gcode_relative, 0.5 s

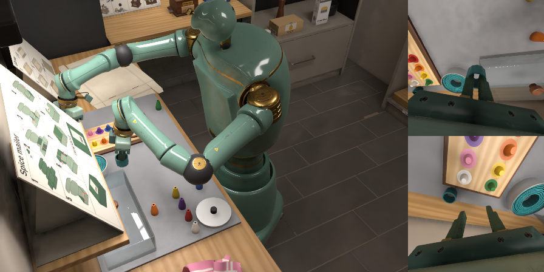R 689 -169 94, 25 15 -96, -51 86 1, 46. L 555 84 132, 18 -7 -98, 35 94 0, 11. Base. Camera 729 1056 1084, -33 -66 -67, -89 45 0

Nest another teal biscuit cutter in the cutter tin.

T1 G91 G1 X14.4 Y-56.3 Z-6.3 A0.9 B-2.2 C-9.5 S45.8
T2 G91 G1 X64.4 Y-75.6 Z-29.6 A0.0 B0.0 C0.0 S13.0
